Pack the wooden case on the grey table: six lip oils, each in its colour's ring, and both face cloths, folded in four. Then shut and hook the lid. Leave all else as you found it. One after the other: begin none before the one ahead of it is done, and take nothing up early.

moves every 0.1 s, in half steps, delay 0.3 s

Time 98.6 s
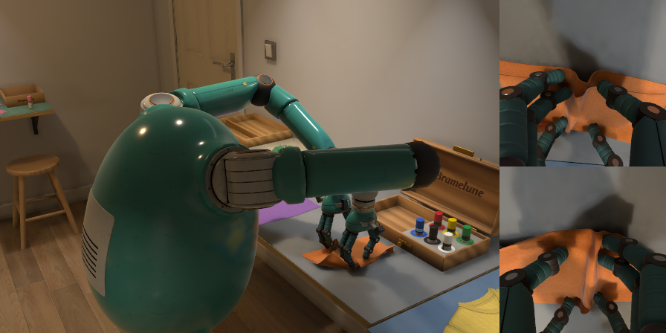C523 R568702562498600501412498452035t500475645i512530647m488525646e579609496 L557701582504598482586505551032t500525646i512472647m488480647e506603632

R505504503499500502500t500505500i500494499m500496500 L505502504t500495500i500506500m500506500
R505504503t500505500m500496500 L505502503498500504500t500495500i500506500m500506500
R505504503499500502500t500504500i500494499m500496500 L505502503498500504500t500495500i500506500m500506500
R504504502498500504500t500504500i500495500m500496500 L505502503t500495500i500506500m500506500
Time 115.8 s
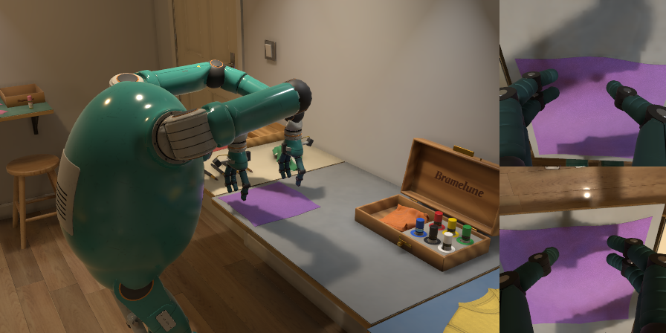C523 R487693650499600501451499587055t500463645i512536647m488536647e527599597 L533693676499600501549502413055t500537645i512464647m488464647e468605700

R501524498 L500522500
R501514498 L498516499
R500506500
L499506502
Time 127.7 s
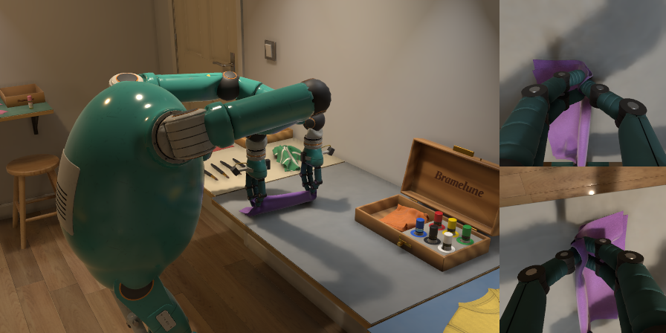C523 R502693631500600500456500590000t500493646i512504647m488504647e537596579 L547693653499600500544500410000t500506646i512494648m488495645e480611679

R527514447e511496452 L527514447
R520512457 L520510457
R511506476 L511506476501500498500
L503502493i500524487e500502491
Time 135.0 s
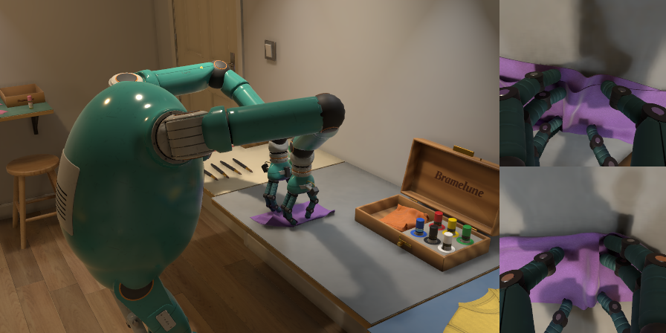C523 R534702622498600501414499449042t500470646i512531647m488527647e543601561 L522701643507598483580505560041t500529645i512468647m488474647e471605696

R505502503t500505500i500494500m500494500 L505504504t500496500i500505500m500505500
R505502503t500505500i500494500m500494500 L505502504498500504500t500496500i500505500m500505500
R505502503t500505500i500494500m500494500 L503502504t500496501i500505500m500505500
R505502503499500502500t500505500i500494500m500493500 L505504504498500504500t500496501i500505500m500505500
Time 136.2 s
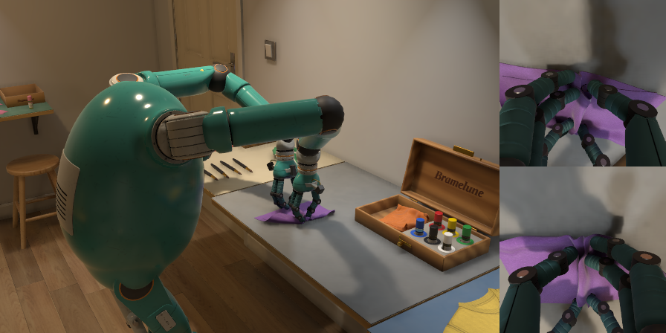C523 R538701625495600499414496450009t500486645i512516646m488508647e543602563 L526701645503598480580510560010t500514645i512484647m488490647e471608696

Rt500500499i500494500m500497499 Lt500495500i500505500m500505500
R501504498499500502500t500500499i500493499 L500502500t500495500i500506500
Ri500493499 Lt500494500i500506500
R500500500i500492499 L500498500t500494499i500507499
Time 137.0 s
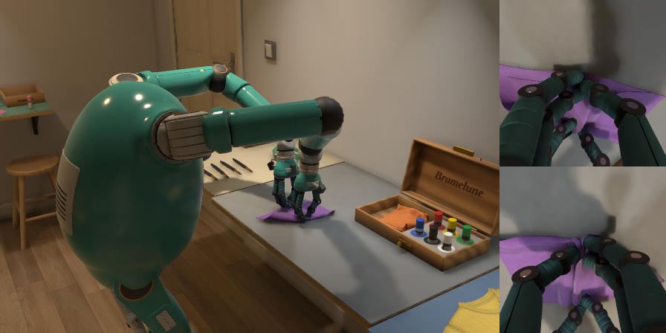C523 R538701625494600499414494449001t500488646i512509648m488505648e543603563 L526701646502598480580511560000t500505646i512493648m488498647e471608695

R497474501 L501474498t500475484i500519489m500521488
R500486500i500483491 Li500518490
L500498500
L500500500t500504501i500497501m500496500
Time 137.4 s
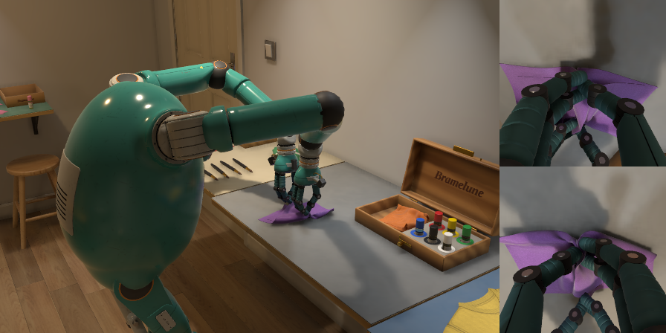C523 R538696625494600499414494449000t500491645i512504646m488503647e542599563 L527695646502598480580510560000t500502645i512498646m488499647e471604696

hold
Li500498501
Lt500494497i500505498m500504498
Lt500492496i500507497m500506497
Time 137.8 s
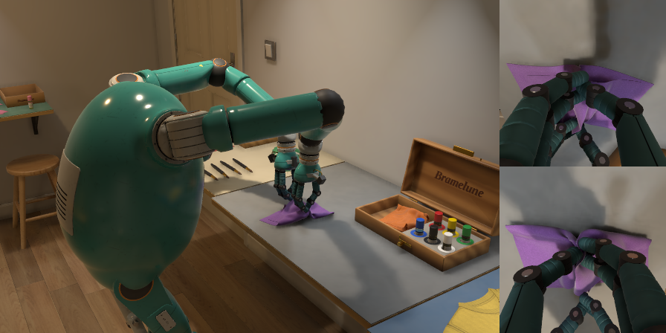C523 R538694625494600499414494449000t500491645i512504646m488503647e542598562 L527694645502598480580510560000t500502645i512498646m488499647e471603696

Lt500496498i500504498m500504498
Lt500500501i500501500m500501500
Lt500501500i500499500m500499500
Lt500501500
Lt500502500m500499500
Lm500499500
Lt500509501i500492501m500491501
Lt500522501i500484501m500480501
Lt500525500i500472500m500476500
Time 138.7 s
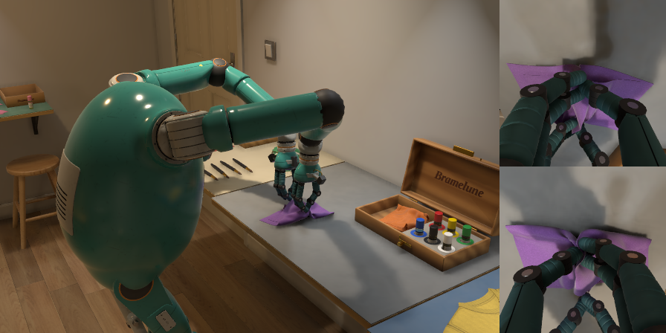C523 R538694625494600499414494449000t500491645i512504646m488503647e542598562 L527694645502598480580510560000t500504645i512496646m488496646e471603696

Lt500522500m500478500
Lm500485500
Lt500506500m500492500
hold
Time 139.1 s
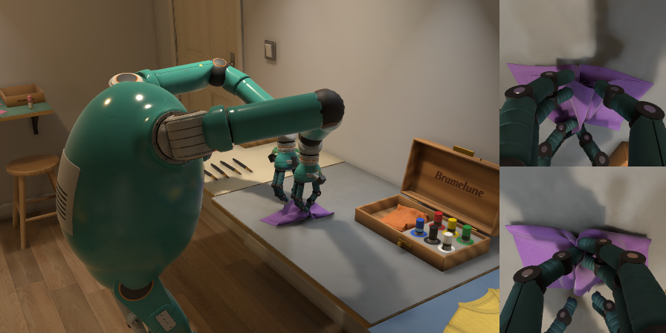C523 R538694625494600499414494449000t500491645i512504646m488503647e542598562 L527694645502598480580510560031t500525646i512478647m488478647e471603696

hold
hold
L497500496511508501500t500495500i500505500m500506500
L494500493521514503500t500488500i500512500m500513500
L494500490525516503500t500488500i500512500
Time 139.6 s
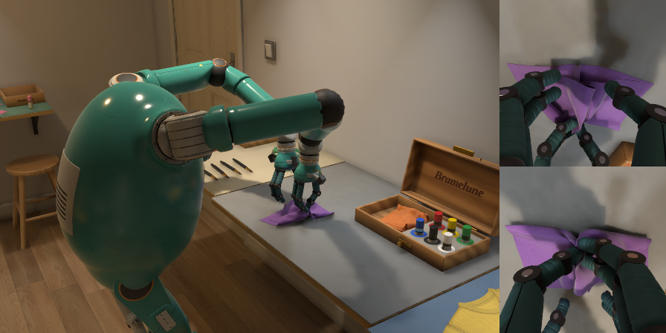C523 R538694625494600499414494449000t500491645i512504646m488503647e542598562 L527694645502598480580510560050t500534646i512467646m488467647e471603696

L493500492523514502500t500497499i500502500m500503499
L495500496514508502500t500489497i500508498m500509498
L498500499t500497499i500502499m500503499
Lt500489497i500509498m500509498
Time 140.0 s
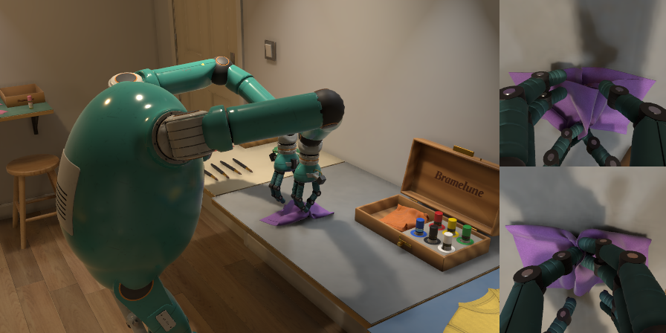C523 R538694625494600499414494449000t500491645i512504646m488503647e542598562 L526694644500600492584504553032t500525646i512476647m488476647e474600690

Lt500501502i500501501m500500501
Lt500497500i500502500m500503500
Lt500504502i500498501m500497501
L500502500t500503501
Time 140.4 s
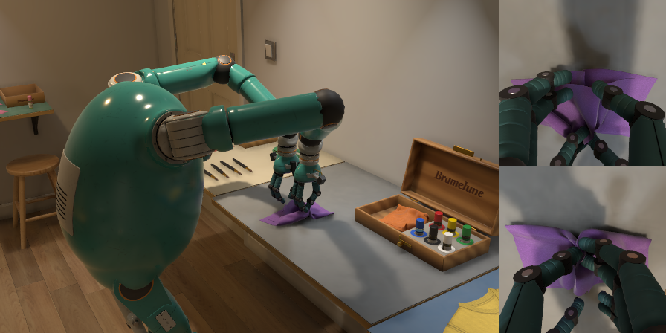C523 R538694625494600499414494449000t500491645i512504646m488503647e542598562 L525694644498600499586502551020t500518644i512481645m488482646e476599687

L500514500
L500524500
L500528500
L500524500
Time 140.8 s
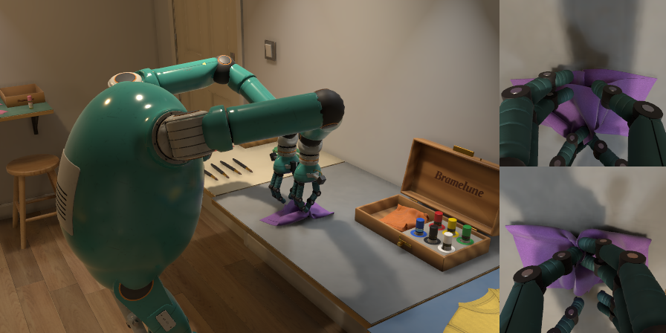C523 R538694625494600499414494449000t500491645i512504646m488503647e542598562 L525694644498600499586502551021t500519645i512481646m488482646e476599687

L500522500
L500520500
L500512500
hold
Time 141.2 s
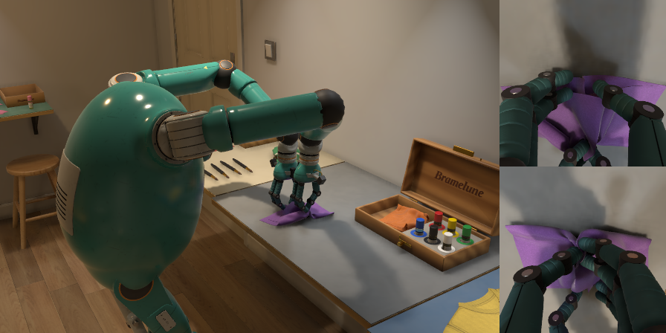C523 R538694625494600499414494449000t500491645i512504646m488503647e542598562 L525700644498600499586502551023t500520646i512481646m488481646e477603686

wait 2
L498504499
L498502499t500497501i500503501m500503501
L500502500t500496500m500504500
L504502502t500495500i500504500m500505500
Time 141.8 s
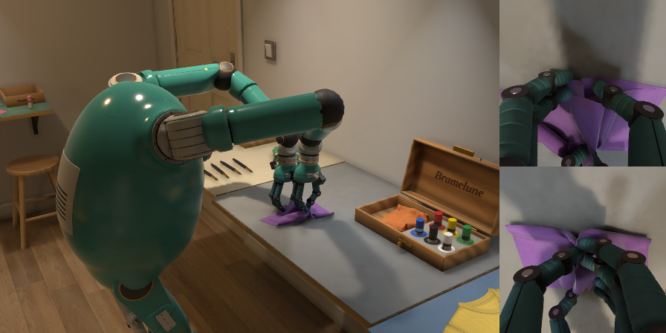C523 R538694625493600499414494449000t500491645i512504646m488503647e542598562 L525701644499600499586502551022t500520645i512481646m488481646e477604686

L504504502t500494500i500506500m500506500
L504502502499502502500i500506500m500505500
L504502502498502504500t500495500i500505500m500506500
L505504503498500504500t500494500i500506500m500506500
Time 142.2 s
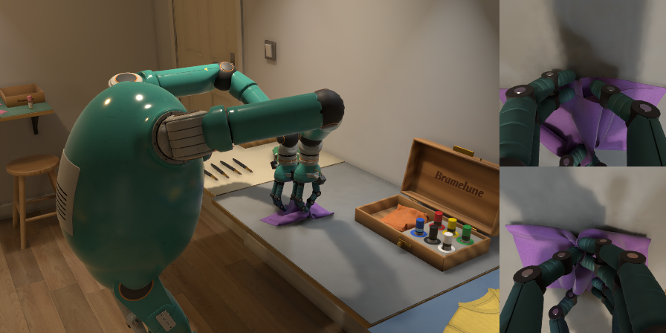C523 R538694625493600499414494449000t500491645i512504646m488503647e542598562 L526701644499600499586502551016t500517645i512484647m488484647e477604686

L504504502t500494500i500506500m500506500
L504504502498500504500t500495500i500506500m500506500
Lt500494500i500506500m500507500
Lt500494499i500506499m500507499
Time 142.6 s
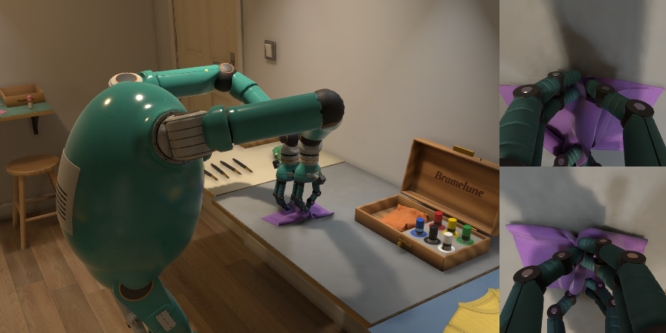C523 R538694625494600499414494449000t500491645i512504646m488503647e542598562 L527701645497600498586503550004t500511646i512491647m488489647e477605686

Lt500499499i500506499m500506499
Lt500488494i500510495m500511495
Lt500479489i500516492m500517491
L500504500t500472483i500521488m500522487
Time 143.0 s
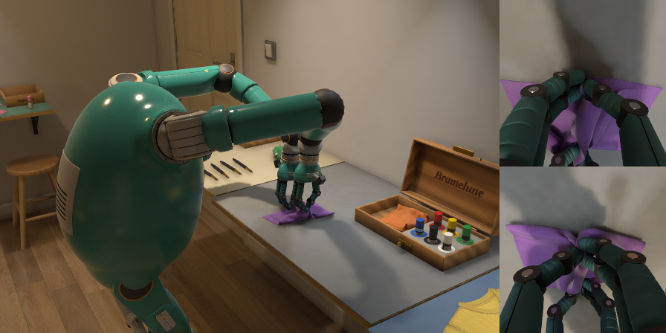C523 R538694625494600499414494449000t500491645i512504646m488503647e542598562 L527701646496600498586504550000t500509647i512495648m488493648e477606686

L498500499t500472484
L500492500t500476485i500515491m500521489
L500480500
L500472500
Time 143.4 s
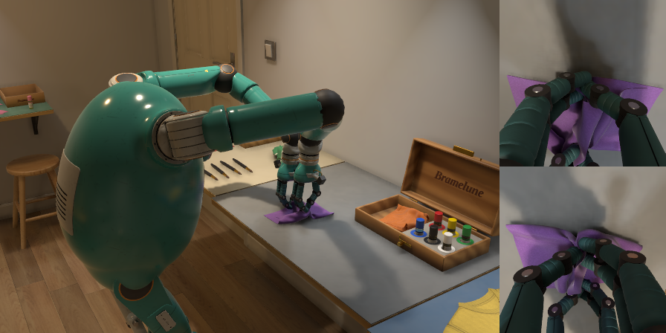C523 R538694625493600499414494449000t500491645i512504646m488503647e542598562 L527701645496600498586505550000t500505645i512503644m488495646e477606686

L500472500
L500476500
L500486500
hold
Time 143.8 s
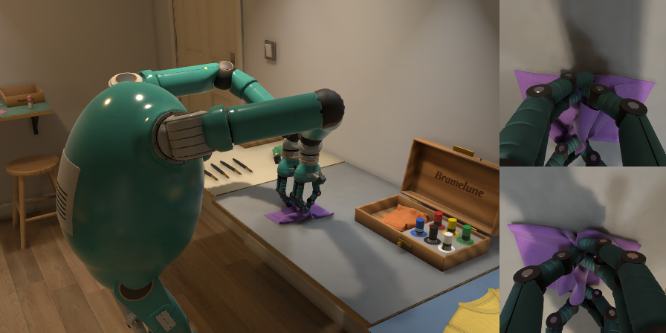C523 R538694625494600499414494449000t500491645i512504646m488503647e542598562 L527697645496600498586505550000t500505645i512503644m488495647e477604686

hold
hold
R500476500501500498500 L500476500498500499500
R500450500504500497500 L498450499497498496500
R499428502506500496500 L498428499499498493500
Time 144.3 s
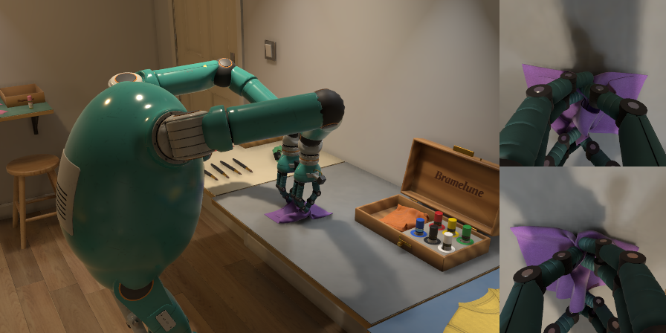C523 R538694625494600499414494449000t500491645i512504646m488503647e542598562 L527694645496600498586505550000t500505645i512503644m488495647e477601687

R495420502505500498500e493448477 L493422497499500493500
R477420498504500497500 L476420495498500495500
R452430493504500497500 L452430493497500496500e467438524
R425450489 L425450489
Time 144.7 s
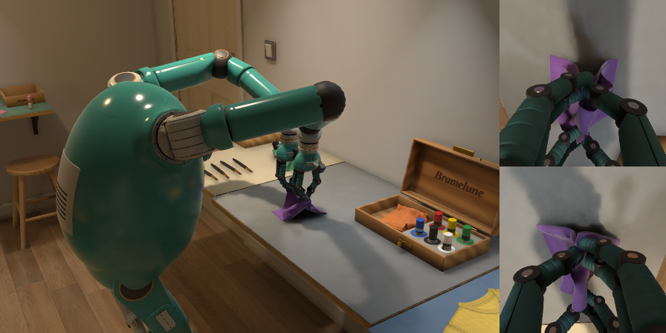C523 R538682626496600502414497449000t500491645i512504646m488503647e542593559 L527682645500600497586502551000t500505645i512503644m488495647e474595689

R407470487502502501500 L407470485
R417486488e490478511 L419488489
R442490492e491482514 L443492493
R471496495e496490505 L470496497
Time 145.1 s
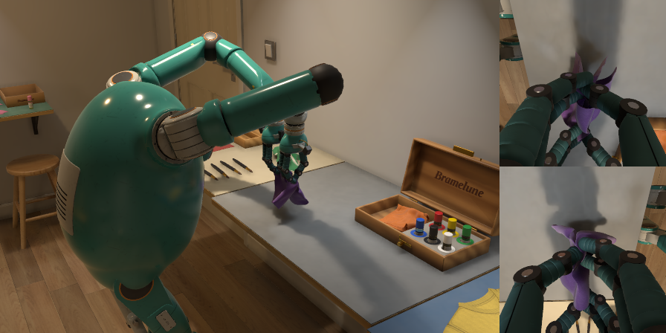C523 R526669624498600505414500449000t500491645i512504646m488503647e540581554 L514669643503600496586500551000t500505645i512503644m488495647e467581695

hold
hold
hold
hold
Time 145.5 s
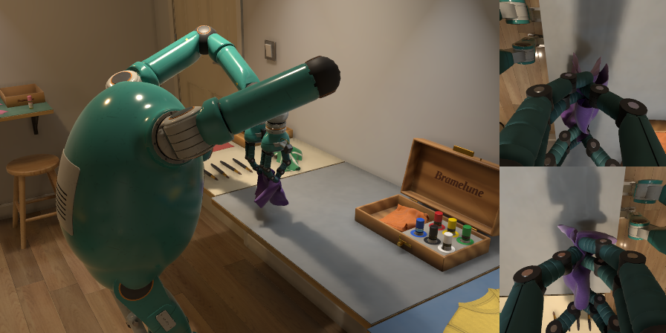C523 R515667622498600505414500450000t500491645i512504646m488503647e538577556 L504667642503600496586500551000t500505645i512503644m488495647e462577698

L500500500
hold
hold
hold
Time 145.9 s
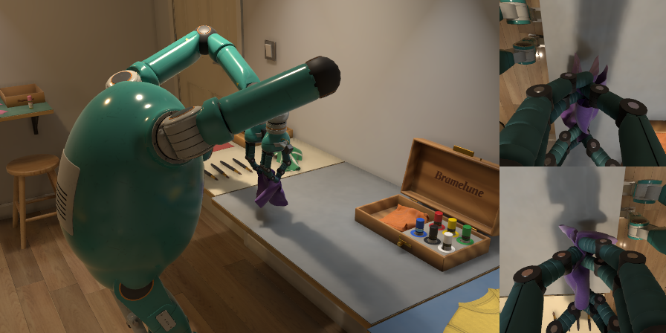C523 R515667622497600505414500450000t500491645i512504646m488503647e538577556 L504667642502600496586500551000t500505645i512503644m488495647e462577698

hold
hold
hold
B501497500
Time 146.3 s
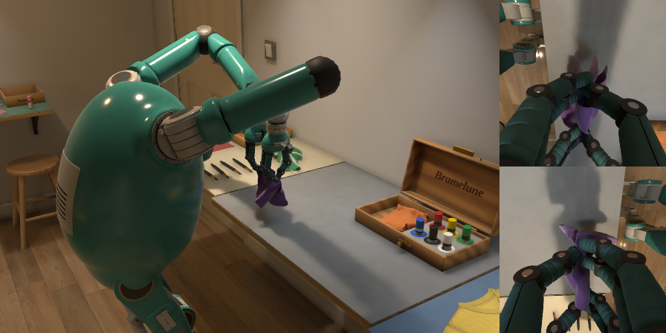C523 R515667622497600505414500450000t500491645i512504646m488503647e538577556 L504667642502600496586500551000t500505645i512503644m488495647e462577698

B503493500
B506489500
B508484500
B510480500
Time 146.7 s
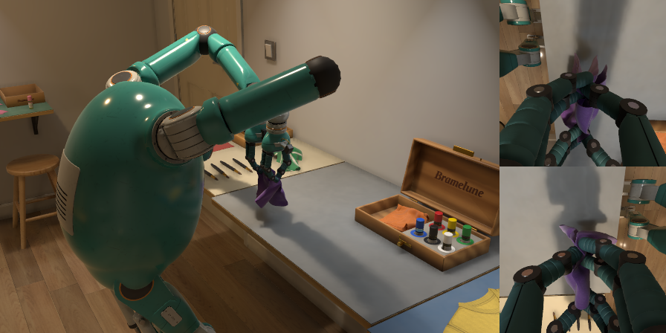C523 R516667622497600505414500450000t500491645i512504646m488503647e539577555 L504667641502600495586500551000t500505645i512503644m488495647e462577698

B511476499
R500500500 B513473499
B515470500
B516467500
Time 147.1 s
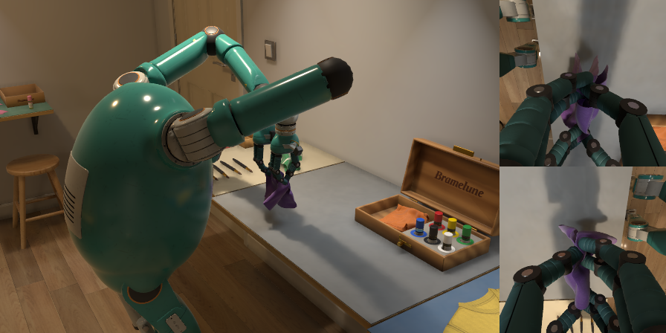C523 R523667617497600505414500450000t500491645i512504646m488503647e545577551 L511667637502600495586500551000t500505645i512503644m488495647e468577694

B516465500
B517464499
B518463499
B518463500
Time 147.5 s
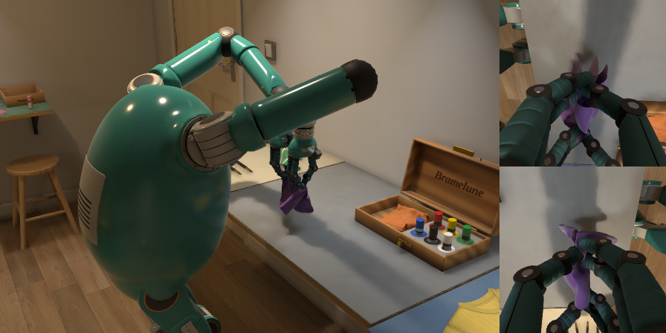C523 R536667608497600505414500450000t500491645i512504646m488503647e557577543 L524667628502600495586500550000t500505645i512503644m488495647e480577685

B517464500
B517465499
B516467499
B515469500
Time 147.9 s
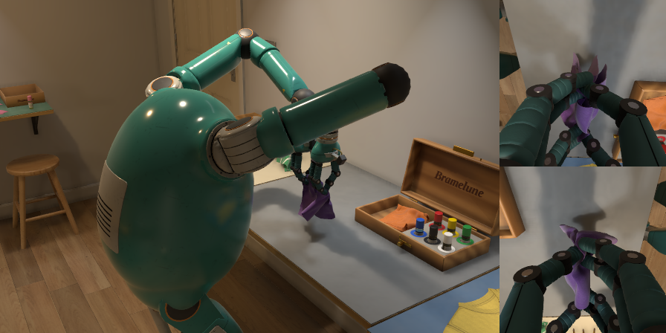C523 R551667598497600505413500450000t500491645i512504646m488503647e571577532 L539667617502600496586500550000t500505645i512503644m488495647e495577675

B514471500
B512474500
B510479500
B508483500
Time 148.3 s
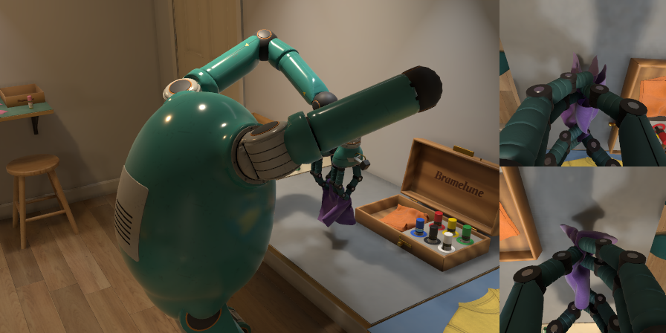C523 R564667589497600505413500450000t500491645i512504646m488503647e585577523 L552667608502600496586500550000t500505645i512503644m488495647e509577666

B507487500
B505491500
hold
hold
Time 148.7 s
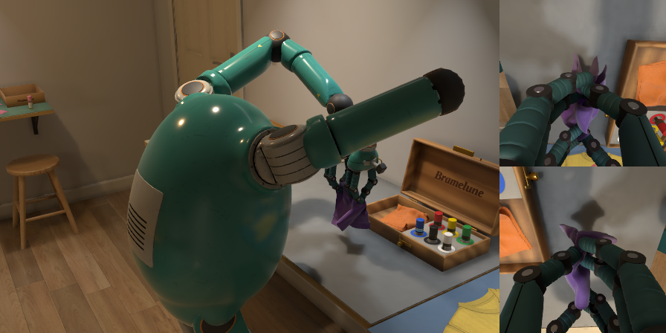C523 R572667583497600505413500450000t500491645i512504646m488503647e594577517 L561667602502600496586500550000t500505645i512503644m488495647e518577659

hold
hold
hold
hold
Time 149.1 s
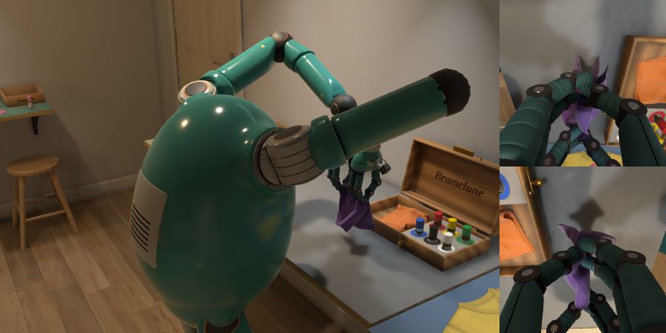C523 R573667582497600505413500450000t500491645i512504646m488503647e596577515 L562667601502600496587500550000t500505645i512503644m488495647e520577658

hold
hold
R510518511 L511518510
R523534522 L524534520
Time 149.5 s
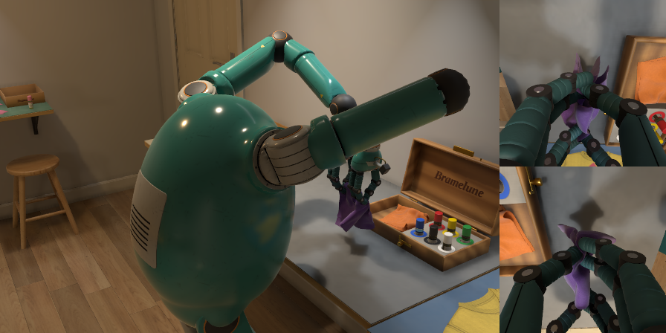C523 R573667582497600505413500450000t500491645i512504646m488503647e596577515 L562667601502600496586500550000t500505645i512503644m488495647e520577658

R535536530 L537536530501500498500
R547526536502498496500 L548526534
R556518535 L555516534502500496500
R561508535502500496500e500514520 L558508536502500496500
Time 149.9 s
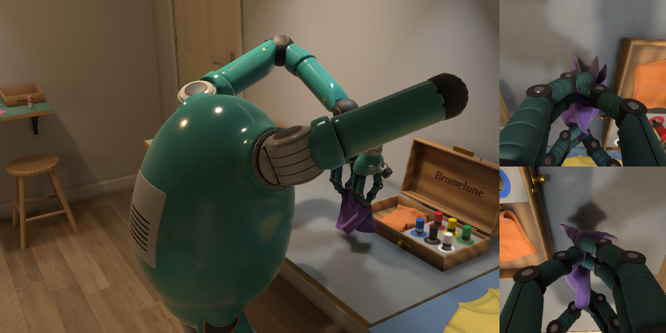C523 R577672585497600504413500450000t500491645i512504646m488503647e597580518 L565672604502600496586500550000t500505645i512503644m488495647e521580658

R561504535503502495500e499510522 L563504536503500495500
R563504536503500495500e499514522 L563504536
R561512535502500496500e501522522 L561512535502500496500
R559514534505500494500e500522524 L560514533503498493500
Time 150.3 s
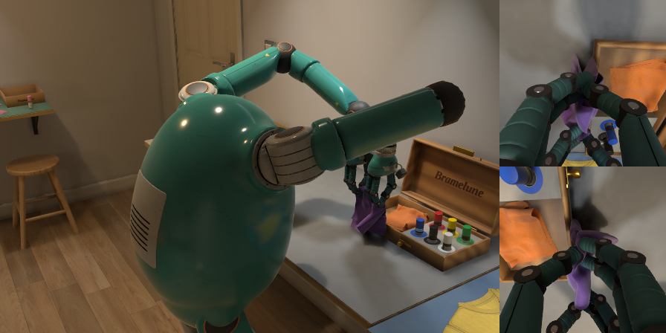C523 R589675593499600506414502450000t500491645i512504646m488503647e598586522 L578675612504600497586498550000t500505645i512503644m488495647e523585659

R552526531504500491500 L553526529507500490500
R549528527506500487500 L548528529508500488500
R544534525509502486500 L545534526506500487500
R542538524509502486500 L542538524507500486500
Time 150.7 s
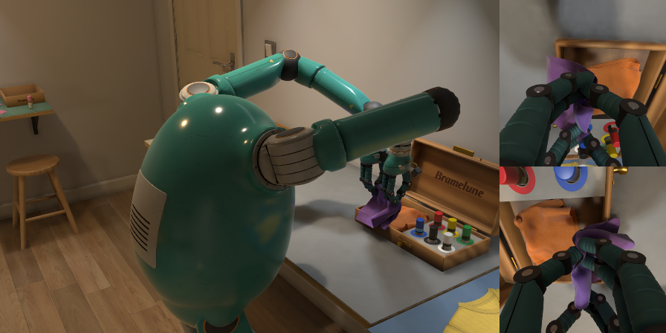C523 R602678601503600508414506450000t500491645i512504646m488503647e597590527 L591678620508600499586494551000t500505645i512503644m488495647e527590656

R542540524508500488500 L540540523509498486500
R540538523508500488500 L540538523508498488500
R536536521508500488500e494522522 L537536520505500489500
R531530519505500489500 L532530517505500489500
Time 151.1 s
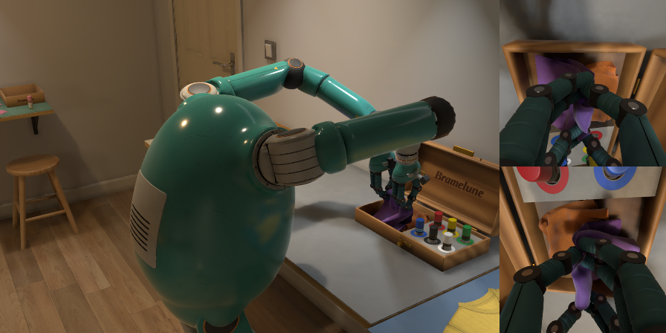C523 R612686607512598513414517451000t500491645i512504646m488503647e597596532 L601686626518598504585483550000t500505645i512503644m488495647e530596654

R517516510 L517516510
R505506503 L505506503
R500498500503500499500 L502498501501500498500
hold
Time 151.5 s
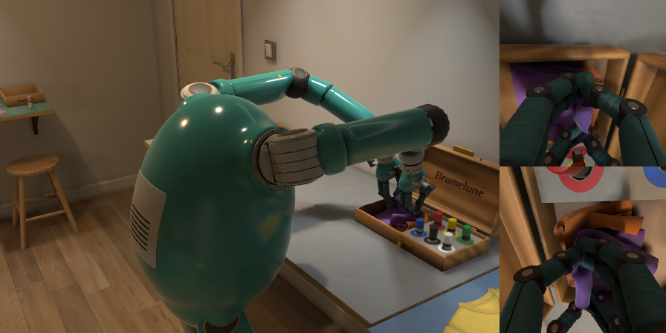C523 R620693611519597517416525452000t500491645i512503646m488503647e596602536 L609693630525597508583475550000t500505645i512503644m488495647e532603651

R500500500
Ri500484491m500480488 Lt500477486i500512493m500520490
Rt500517491i500490494m500487492 Lt500485491i500505496m500513493
Rt500503497i500503499m500502497 Lt500500498i500491501m500499498
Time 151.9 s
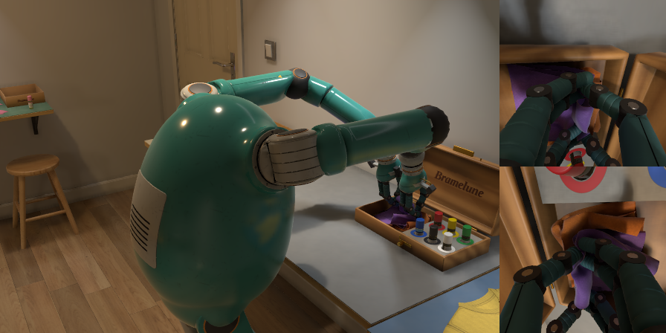C523 R620693611520596518416526452000t500491645i512503646m488503647e596602536 L609693630525596509583474550000t500505645i512503644m488495647e532603651

Rt500493500i500511501m500512499 Lt500511501i500486502m500490500
Rt500491501i500512501m500513500 Lt500513501i500484502m500488500
Rt500490502i500511501m500512501 Lt500514502i500486503m500489501
Rt500496501i500505501m500505501 Lt500506500m500495500
Ri500501500 Lt500501500m500499500
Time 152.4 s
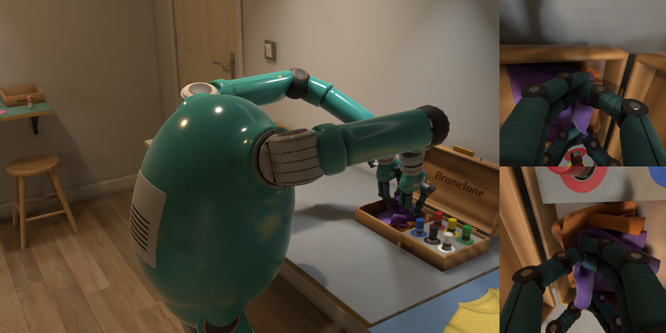C523 R620693611520596518416526452000t500491644i512507645m488506645e596602536 L609693630525596509583474550000t500506644i512498644m488492646e532603651

R500498500t500497500i500503500m500503500 L498496499t500503500i500495500m500497500
R500482500499500502500i500503500 L497478501499500502500i500495500
R499462497496500503500m500503500 L496454500498500504500
R498442495496500503500 L490432502497500507500i500498500
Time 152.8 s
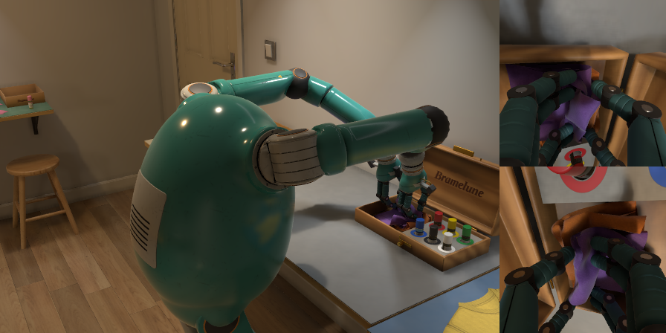C523 R620693611520596518416526452017t500482645i512517647m488517646e596602536 L609693630525596509583474550017t500518645i512485647m488483646e532603651

R498434495497500505500 L480424506497502507500
R499442497497500505500 L449436518498510510500
R499460497 L416456533499520511500e443448560
R498478499 L395468541499524511500e427452570
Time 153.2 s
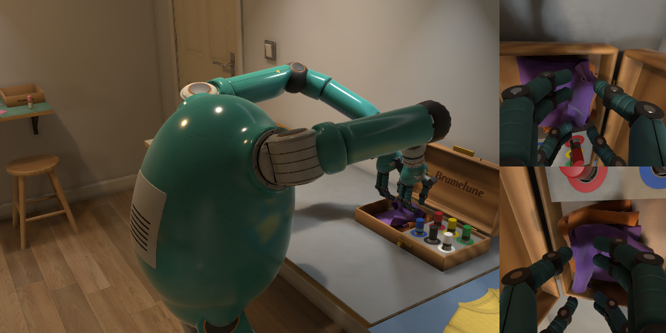C523 R620685611518597516416524452023t500479645i512519647m488519646e596598535 L608684631523597507583477550024t500521646i512480647m488480647e531598652

L384476545499526513500e419462568
L381478546499526513500
L381476546499526513500
L382478544500526513500
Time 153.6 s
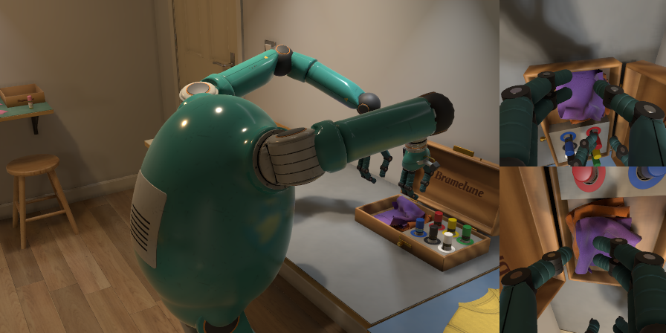C523 R620676610516598515415521452023t500479645i512520647m488520646e597594533 L591673636517598504590483539024t500521646i512480647m488480647e519587664

L384478545500526513500
L387478544499526513500
L392480542499524513500
L416486533499518511500e426492516
